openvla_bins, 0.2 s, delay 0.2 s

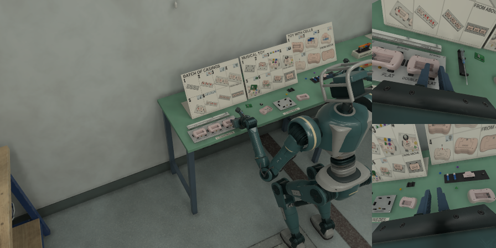R 958 -321 2117, -41 -5 91, 85 -39 36, 16. L 306 -24 2015, -30 -9 95, 91 -31 26, 22. Base. Camera 2242, -6 -73 -68

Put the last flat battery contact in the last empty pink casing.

128 128 128 128 128 128 37 130 125 130 109 132 123 51 128 128 128
